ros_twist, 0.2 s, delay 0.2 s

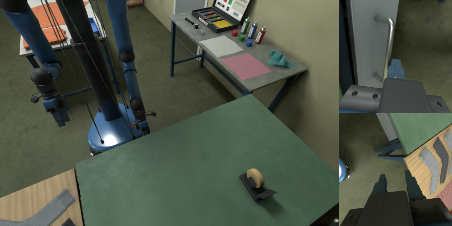R 443 -211 305, 50 0 -87, 84 -26 48, 44. L 549 155 49, 59 0 -81, -81 0 -59, 0. Base. Camera 1111 28 1007, -56 28 -78, 43 90 2

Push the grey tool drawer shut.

right_twist: {linear: {x: 0.000, y: 0.000, z: 0.000}, angular: {x: 0.00, y: 0.00, z: 0.00}}
right_gripper: {position: 0.044}
left_twist: {linear: {x: 0.011, y: 0.004, z: 0.002}, angular: {x: 0.00, y: 0.00, z: 0.00}}
left_gripper: {position: 0.000}
cmd_vel: {linear: {x: 0.000, y: 0.000}, angular: {z: 0.00}}
